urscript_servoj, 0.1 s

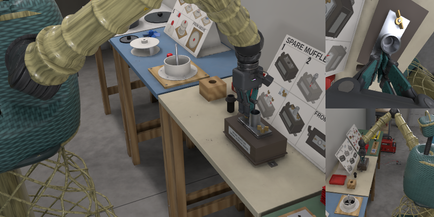R joints 141 40 19 114 -62 -50 -59, 668 -329 116, 1 0 -100, -99 -15 -1, 3. Torso joints 661. Base. Camera 44 -1318 812, 28 82 -50, 93 -37 -7
servoj([2.4578, 0.6994, 0.3321, 1.9923, -1.0828, -0.8697, -1.0226])
rq_move(249)
set_torso([0.661])
set_base([0.000, 0.000, 0.0000])

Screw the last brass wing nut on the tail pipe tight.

servoj([2.4852, 0.6201, 0.2561, 1.9895, -0.9950, -0.7969, -0.5692])
rq_move(255)
